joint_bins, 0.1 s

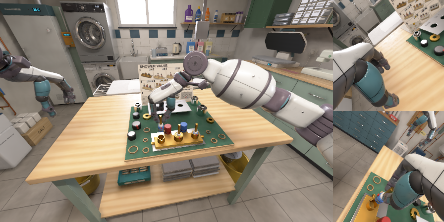R joints 106 47 -63 108 106 -72 -30, 658 -62 167, 1 8 -100, 3 100 8, 0, tips 22 43 152, 24 69 155, 9 56 78. L joints 97 61 -41 113 69 -89 32, 722 318 236, 1 0 -100, -98 18 -1, 75, tips 21 -11 154, 30 -105 155, 6 -106 154. Torso joints 391. Base. Head -10 33. Camera 238 -16 481, 83 -14 -55, -17 -99 0

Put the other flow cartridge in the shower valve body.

127 128 128 127 129 128 126 0 128 128 128 128 128 128 128 128 128 128 128 128 128 128 128 128 161 128 128 128 128 128 128 128 128 128 128 128 128 128 128 128
